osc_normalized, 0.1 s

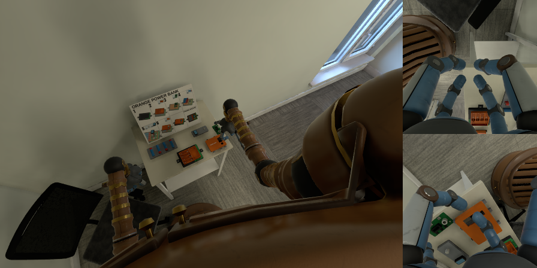R 533 -405 66, -17 -5 -98, -27 96 0, 21, tips 0 -20 163, 144 0 159, 0 20 163, -146 0 157. L 445 230 109, 0 0 -100, 64 77 0, 30, tips 0 25 178, 25 0 179, 0 -25 179, -24 0 179. Base. Camera 95 -25 1086, 45 -18 -87, -37 -93 0

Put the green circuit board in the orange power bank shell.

[0.136, 0.038, -0.005, 0.006, -0.046, -0.024, 0.78, 0.000, 0.000, 0.000, 0.000, 0.000, 0.000, 0.000, 0.000, 0.000, 0.000, 0.000, 0.000, 0.000, 0.000, 0.000, 0.000, 0.000, 0.000, 0.69, 0.000, 0.000, 0.000, 0.000, 0.000, 0.000, 0.000, 0.000, 0.000, 0.000, 0.000, 0.000, 0.000, 0.000, 0.000]
